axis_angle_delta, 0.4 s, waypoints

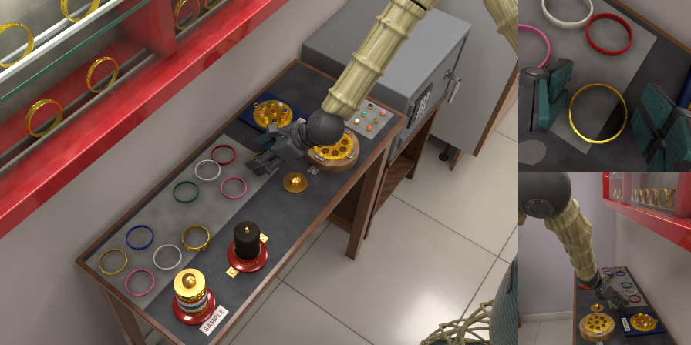R 784 -260 30, 68 1 -73, 3 -100 1, 74. Base. Camera 480 608 1193, 20 -56 -80, -94 -34 0

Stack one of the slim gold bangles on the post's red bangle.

position: 0.0 0.0 0.7; rotation: 0.94 0.33 0.07 0.4; gripper: 6.3
base: 0.0 0.0 0.0
